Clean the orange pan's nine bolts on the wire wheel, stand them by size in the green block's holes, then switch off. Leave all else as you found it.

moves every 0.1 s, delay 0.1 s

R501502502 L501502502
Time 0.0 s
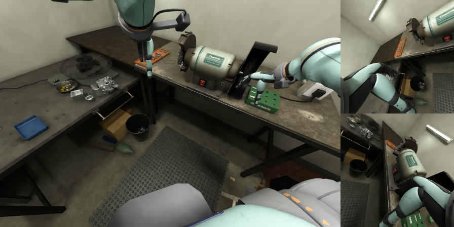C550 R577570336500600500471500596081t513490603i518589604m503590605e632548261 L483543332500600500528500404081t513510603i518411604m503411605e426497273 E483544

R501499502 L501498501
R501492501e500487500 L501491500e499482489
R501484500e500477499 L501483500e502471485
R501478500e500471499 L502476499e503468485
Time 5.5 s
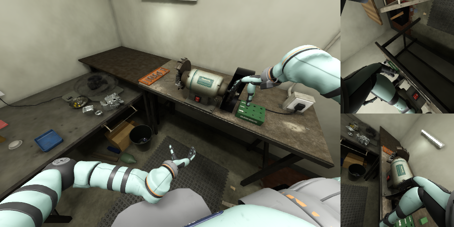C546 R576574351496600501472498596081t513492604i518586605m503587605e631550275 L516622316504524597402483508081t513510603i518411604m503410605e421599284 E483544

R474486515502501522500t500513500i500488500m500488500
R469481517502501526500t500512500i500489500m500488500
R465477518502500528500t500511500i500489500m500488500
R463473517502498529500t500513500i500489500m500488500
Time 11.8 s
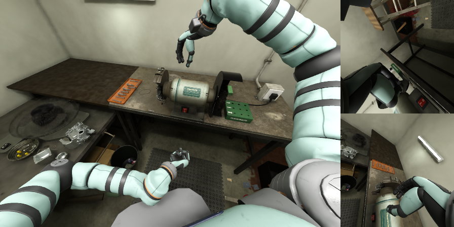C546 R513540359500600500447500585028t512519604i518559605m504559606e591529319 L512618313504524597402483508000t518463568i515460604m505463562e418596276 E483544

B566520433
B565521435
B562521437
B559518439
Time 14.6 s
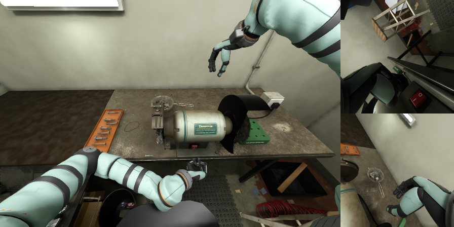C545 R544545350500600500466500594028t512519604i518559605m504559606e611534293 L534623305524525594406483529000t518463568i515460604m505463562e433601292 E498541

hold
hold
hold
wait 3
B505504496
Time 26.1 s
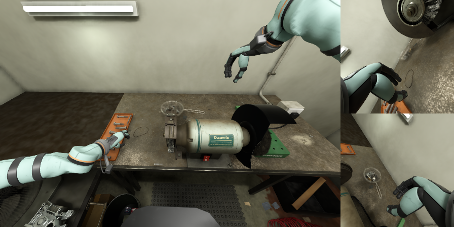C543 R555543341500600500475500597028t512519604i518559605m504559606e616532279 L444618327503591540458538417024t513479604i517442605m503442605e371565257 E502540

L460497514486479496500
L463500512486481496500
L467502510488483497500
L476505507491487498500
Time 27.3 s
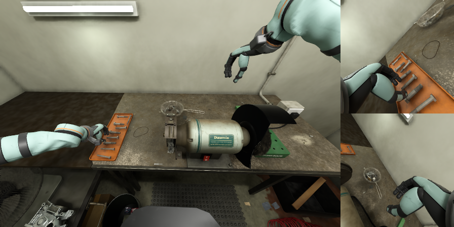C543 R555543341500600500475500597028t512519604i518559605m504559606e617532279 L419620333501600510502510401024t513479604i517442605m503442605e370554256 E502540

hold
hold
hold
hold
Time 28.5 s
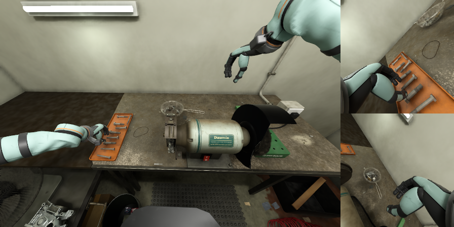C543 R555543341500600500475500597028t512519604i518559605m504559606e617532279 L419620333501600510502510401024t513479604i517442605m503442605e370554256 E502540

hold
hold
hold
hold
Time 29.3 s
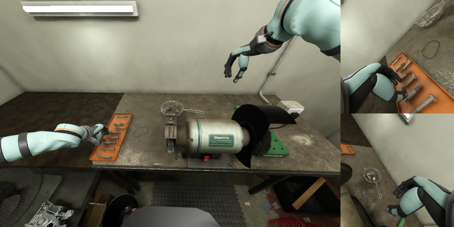C543 R555543341500600500475500597028t512519604i518559605m504559606e617532279 L419620333501600510502510401024t513479604i517442605m503442605e370554256 E502540

hold
hold
hold
hold
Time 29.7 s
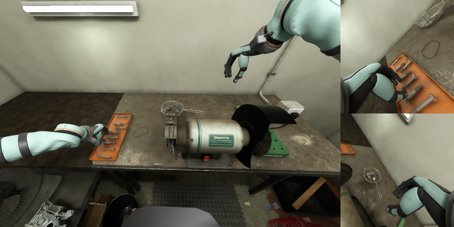C543 R555543341500600500475500597028t512519604i518559605m504559606e617532279 L419620333501600510502510401024t513479604i517442605m503442605e370554256 E502540

hold
hold
hold
hold
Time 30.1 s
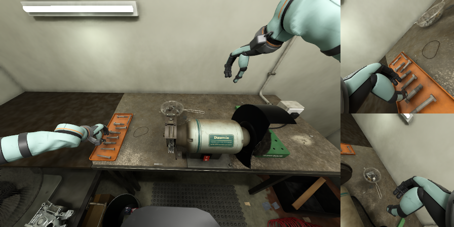C543 R555543341500600500475500597028t512519604i518559605m504559606e617532279 L419620333501600510502510401024t513479604i517442605m503442605e370554256 E502540

hold
hold
hold
hold
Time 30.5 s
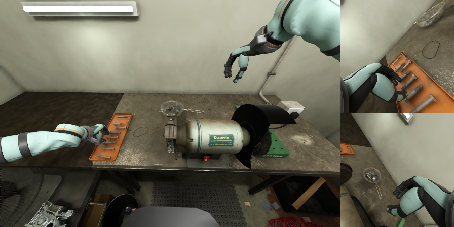C543 R555543341500600500475500597028t512519604i518559605m504559606e617532279 L419620333501600510502510401024t513479604i517442605m503442605e370554256 E502540

hold
hold
hold
hold
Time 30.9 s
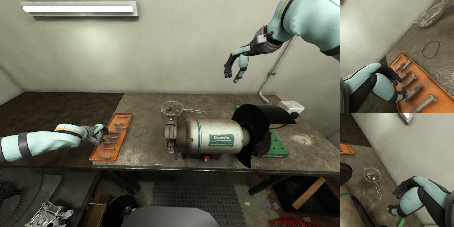C543 R555543341500600500475500597028t512519604i518559605m504559606e617532279 L419620333501600510502510401024t513479604i517442605m503442605e370554256 E502540

hold
hold
hold
hold
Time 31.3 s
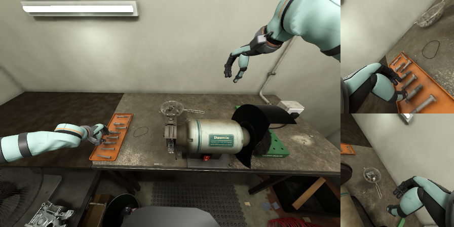C543 R555543341500600500475500597028t512519604i518559605m504559606e617532279 L419620333501600510502510401024t513479604i517442605m503442605e370554256 E502540

hold
hold
hold
hold
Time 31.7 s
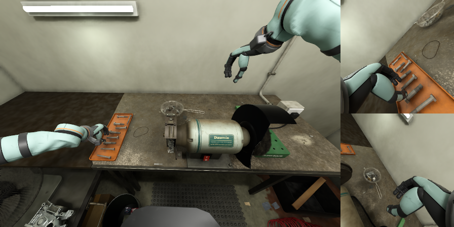C543 R555543341500600500475500597028t512519604i518559605m504559606e617532279 L419620333501600510502510401024t513479604i517442605m503442605e370554256 E502540

hold
hold
hold
hold
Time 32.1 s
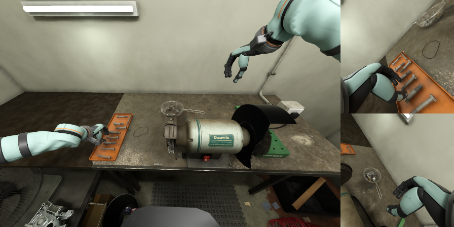C543 R555543341500600500475500597028t512519604i518559605m504559606e617532279 L419620333501600510502510401024t513479604i517442605m503442605e370554256 E502540

hold
hold
hold
hold
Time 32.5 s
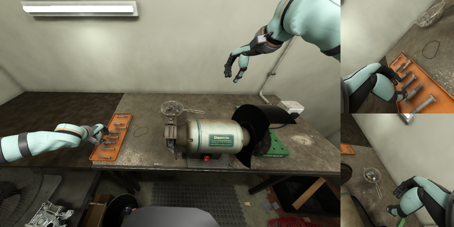C543 R555543341500600500475500597028t512519604i518559605m504559606e617532279 L419620333501600510502510401024t513479604i517442605m503442605e370554256 E502540

hold
hold
hold
hold
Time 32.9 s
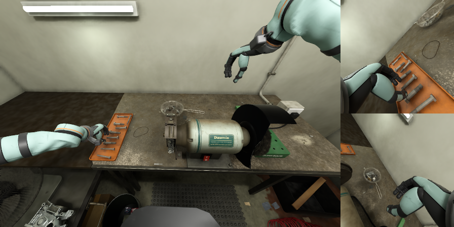C543 R555543341500600500475500597028t512519604i518559605m504559606e617532279 L419620333501600510502510401024t513479604i517442605m503442605e370554256 E502540

hold
hold
hold
hold
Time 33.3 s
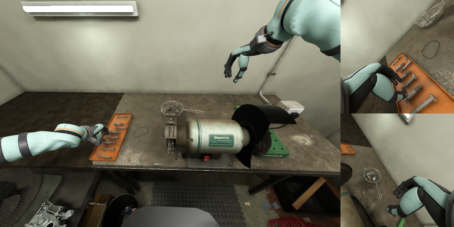C543 R555543341500600500475500597028t512519604i518559605m504559606e617532279 L419620333501600510502510401024t513479604i517442605m503442605e370554256 E502540

hold
hold
hold
hold
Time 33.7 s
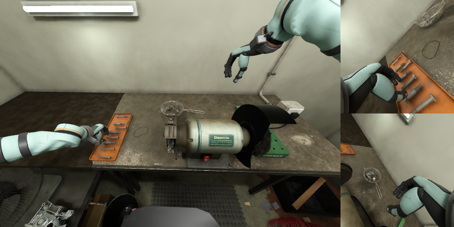C543 R555543341500600500475500597028t512519604i518559605m504559606e617532279 L419620333501600510502510401024t513479604i517442605m503442605e370554256 E502540

hold
hold
hold
hold
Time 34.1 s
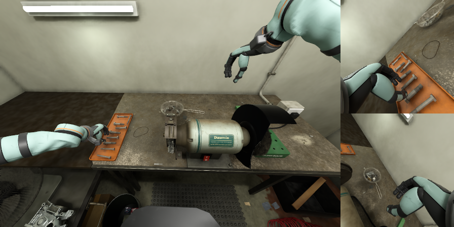C543 R555543341500600500475500597028t512519604i518559605m504559606e617532279 L419620333501600510502510401024t513479604i517442605m503442605e370554256 E502540

hold
hold
hold
hold
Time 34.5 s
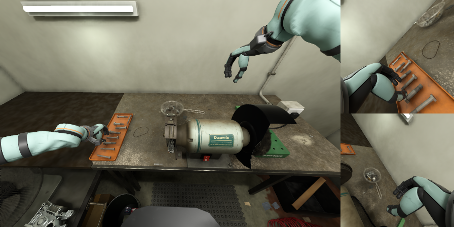C543 R555543341500600500475500597028t512519604i518559605m504559606e617532279 L419620333501600510502510401024t513479604i517442605m503442605e370554256 E502540

hold
hold
hold
L501505499t500499500i500502500m500502500
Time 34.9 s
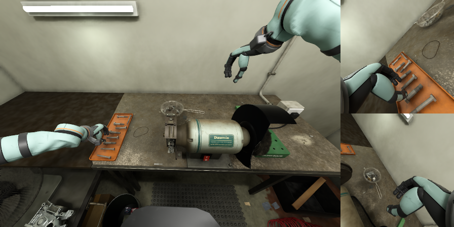C543 R555543341500600500475500597028t512519604i518559605m504559606e617532279 L419620333501600510502510401024t513479604i517442605m503442605e370554256 E502540

L501510499t500496499m501500500
L500516500t501486497i500509498m500504499
L499520500501500501500t500498500i500502500m500500501
L499521500t501490498i500507498m500504500
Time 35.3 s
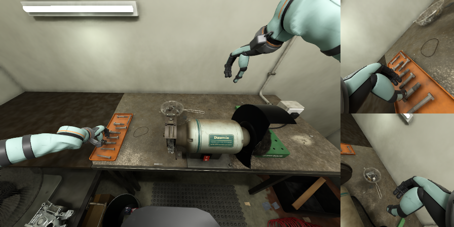C543 R555543341500600500475500597028t512519604i518559605m504559606e617532279 L419623333501600510502510401018t513475603i517445605m504443604e370557257 E502540

L499518500t499507502i500496501m500500501
L501514499
L501511499
L501508499
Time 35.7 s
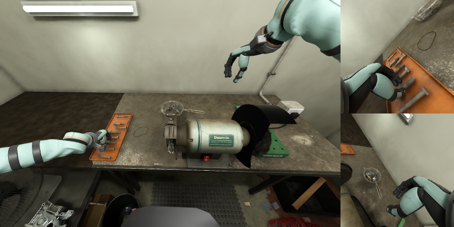C543 R555543341500600500475500597028t512519604i518559605m504559606e617532279 L419631333501599510502510401016t513474604i517446605m503445605e371562257 E502540

L501505499t500501500
L500504499
hold
hold
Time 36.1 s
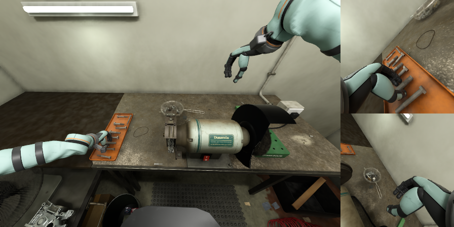C543 R555543341500600500475500597028t512519604i518559605m504559606e616532279 L419633333501599510502510401019t512476604i517444605m503445605e371564257 E502540

Lt500502501
hold
hold
Lt500503501
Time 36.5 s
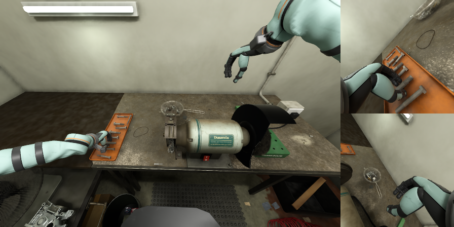C543 R555543341500600500475500597028t512519604i518559605m504559606e616532279 L419633333501599510502510401019t513476604i517444605m503445605e371564257 E502540

hold
hold
hold
hold
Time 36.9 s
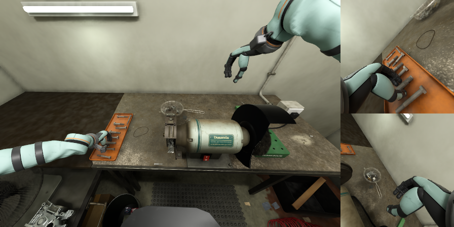C543 R555543341500600500475500597028t512519604i518559605m504559606e616532279 L419633333501599510502510401019t513476605i517444605m503445605e371564257 E502540

Lt500504500
Lt500499500i500502500m500502500
Lt500496500i500505500m500505500
L500503500m500505500
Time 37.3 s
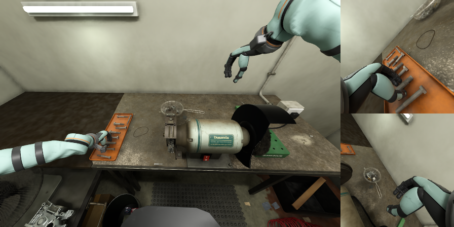C543 R555543341500600500475500597028t512519604i518559605m504559606e616532279 L419633333501599510502510401019t513476604i517445605m503445605e371564257 E502540

L500503500t500496500i500505500m500505500
Lt500495500i500505500m500505500
Lt500495500i500505500m500505500
Lt500501500m500501500
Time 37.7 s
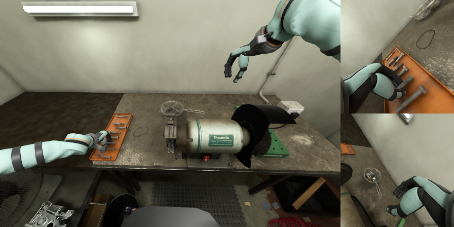C543 R555543341500600500475500597028t512519604i518559605m504559606e616532279 L419633333501599510502510401010t513473605i517450606m503450606e371564257 E502540

Lt500494498i500504498m500502498
Lt501488496i500507497m500504498
L501502499t502482493i500510495m500505497
L501500500t502483494
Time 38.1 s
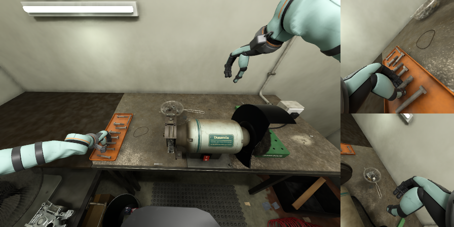C543 R555543341500600500475500597028t512519604i518559605m504559606e616532279 L419633333501599510502510401008t513473604i518452605m503452605e371564257 E502540

L500495500i499510496m501506497
L500489499
L501484499
L501481500
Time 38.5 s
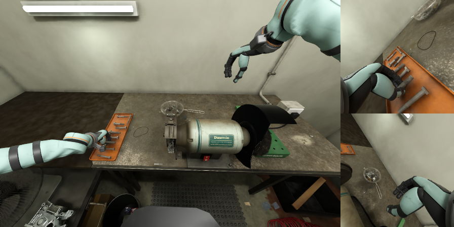C543 R555543341500600500475500597028t512519604i518559605m504559606e617532278 L419630333501599510502510401007t513471604i518452605m504452605e371562257 E502540

L501484500
L501490499
hold
L501499499
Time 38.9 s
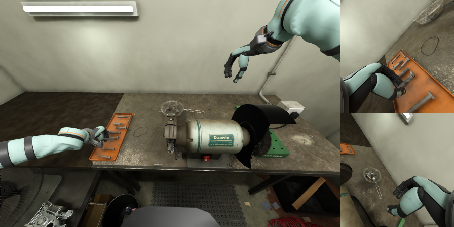C543 R555543341500600500475500597028t512519604i518559605m504559606e617532279 L419623333500599510502510401007t513471604i517452605m504452605e370557256 E502540

hold
hold
hold
hold
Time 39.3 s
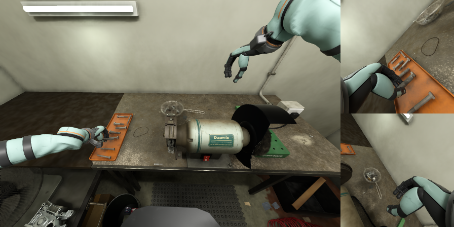C543 R555543341500600500475500597028t512519604i518559605m504559606e617532279 L419623333500599510502510401007t513471604i517452605m504452605e370557256 E502540

hold
hold
hold
hold
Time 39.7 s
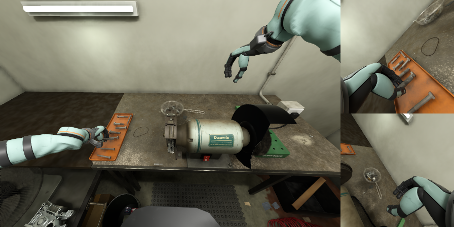C543 R555543341500600500475500597028t512519604i518559605m504559606e617532279 L419623333500599510502510401007t513471604i517452605m504452605e370557256 E502540

hold
hold
hold
hold
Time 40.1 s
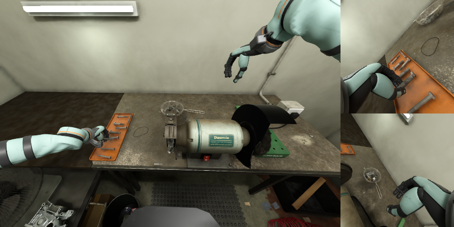C543 R555543341500600500475500597028t512519604i518559605m504559606e617532279 L419623333500599510502510401007t513471604i517452605m504452605e370557256 E502540

hold
hold
hold
hold
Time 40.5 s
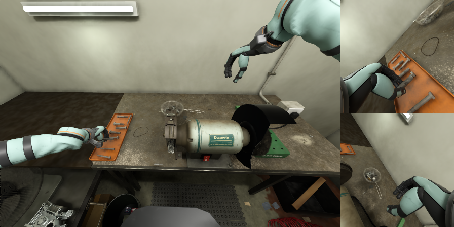C543 R555543341500600500475500597028t512519604i518559605m504559606e617532279 L419623333500599510502510401007t513471604i517452605m504452605e370557256 E502540

L507500499501500502500e501495504
L515499499503499505500
L526497498507498510500
L536494497510498514500
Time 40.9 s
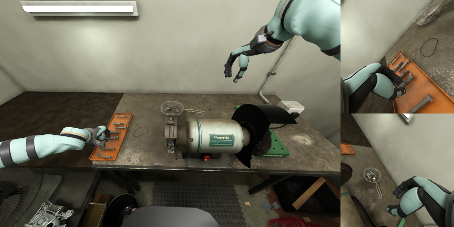C543 R555543341500600500475500597028t512519604i518559605m504559606e617532279 L422623333497599512502512401007t513471604i517452605m504452605e371558258 E502540

L545492496513497516500
L550491495515496518500
L551492492516497516500
L550493487517500511500e543550523
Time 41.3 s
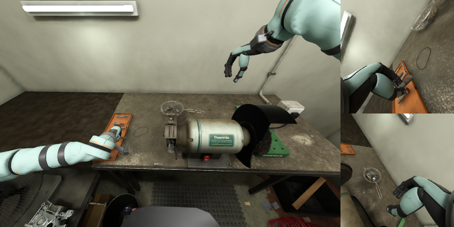C543 R555543341500600500475500597028t512519604i518559605m504559606e617532279 L439619332474592530502531405007t513471604i517452605m504452605e381578272 E502540

L548495479518503503500e536540511
L547498472518506496500e530533503
L544501467518509492500e524527499
L543501465518511489500e521522499
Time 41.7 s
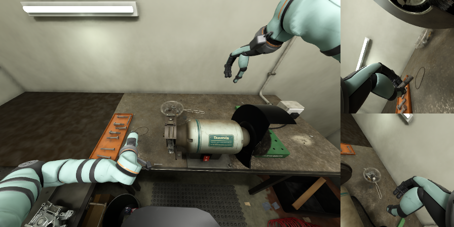C543 R555544341500600500475500597028t512519604i518559605m504559606e616532278 L460616325470579553496555417007t513471604i517452605m504452605e397597277 E502540

L541498462517512488500e521519499
L538495461516512488500e522517499
L533491464514510490500e523516500
L529490470511507493500e525514501
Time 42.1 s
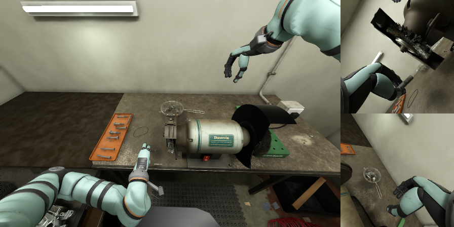C543 R555543341500600500475500597028t512519604i518559605m504559606e616532278 L479613309494565576495576435007t513471604i517452605m504452605e407607276 E502540

L526493482507504495500e526511503
L524497493503502498500
L519500499501501500500
L513500501
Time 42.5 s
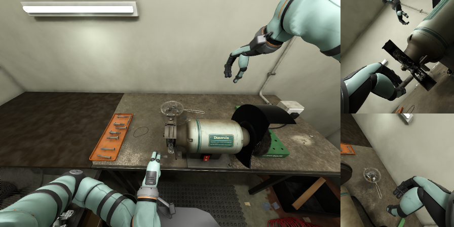C543 R555544341500600500475500597028t512519604i518559605m504559606e616532279 L491609301504556583497583444007t513471604i517452605m504452605e418613277 E502540

L507500502
hold
hold
hold
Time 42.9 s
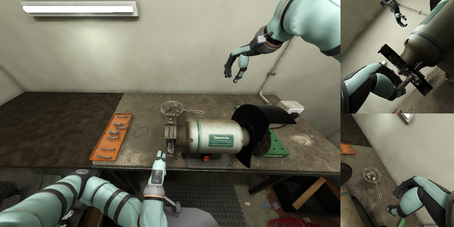C543 R555543341500600500475500597028t512519604i518559605m504559606e616532279 L494609302505556583497583445007t513471604i517452605m504452605e421614277 E502540

hold
hold
hold
hold
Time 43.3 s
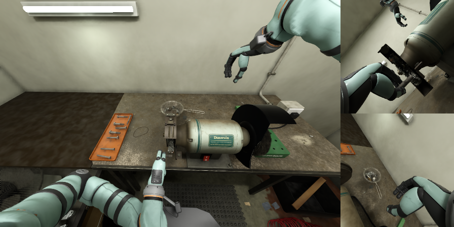C543 R555543341500600500475500597028t512519604i518559605m504559606e616532278 L494609302505556583497583445007t513471604i517452605m504452605e421613277 E502540

hold
hold
hold
hold
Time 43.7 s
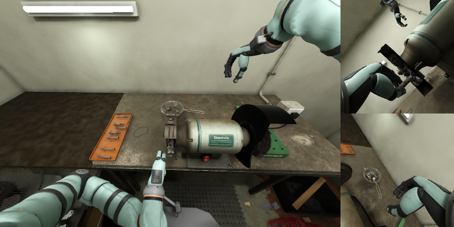C543 R555543341500600500475500597028t512519604i518559605m504559606e616532278 L494609302505556583497583445007t513471604i517452605m504452605e421613277 E502540

hold
hold
hold
hold
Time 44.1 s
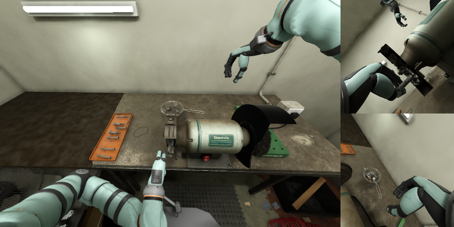C543 R555543341500600500475500597028t512519604i518559605m504559606e616532279 L494609302505556583497583444007t513471604i517452605m504452605e421613277 E502540

hold
hold
hold
L500499500500501499500
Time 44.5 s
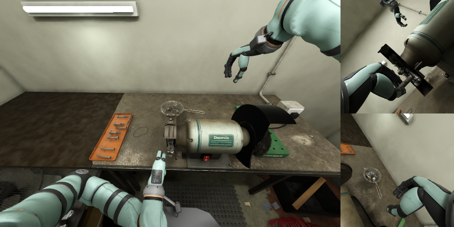C543 R555543341500600500475500597028t512519604i518559605m504559606e616532279 L494609302505556583497583444007t513471604i517452605m504452605e421613277 E502540

L500498501
L500498502
L500499503
L500499502
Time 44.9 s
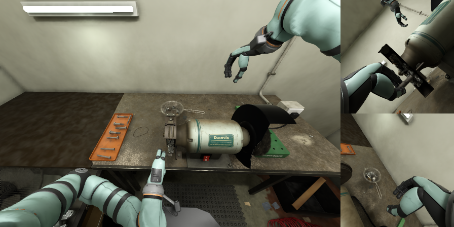C543 R555543341500600500475500597028t512519604i518559605m504559606e616532279 L494608303506556583497583444007t513471604i517452605m504452605e421613278 E502540

hold
L500500500
hold
hold
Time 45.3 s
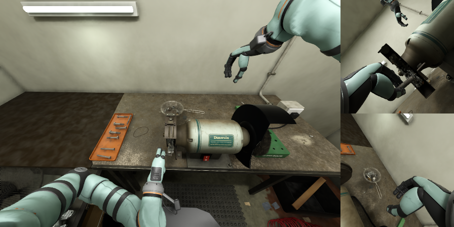C543 R555543341500600500475500597028t512519604i518559605m504559606e616532279 L494608303506556583497583444007t512472604i517453605m504452605e420612279 E502540

hold
hold
hold
Lt504483494i500508497
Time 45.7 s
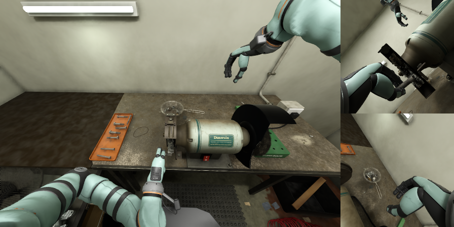C543 R555543341500600500475500597028t512519604i518559605m504559606e616532279 L494608303506556583497583444007t512472604i517453605m504451605e420612279 E502540

hold
hold
hold
hold
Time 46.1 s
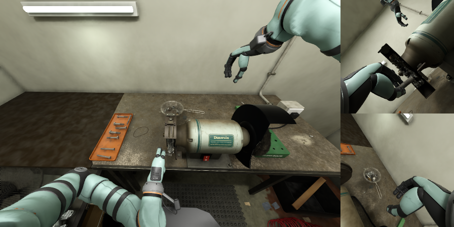C543 R555543341500600500475500597028t512519604i518559605m504559606e616532279 L494608303506556583497583444007t512472604i518453605m504451605e420612279 E502540

hold
hold
hold
hold
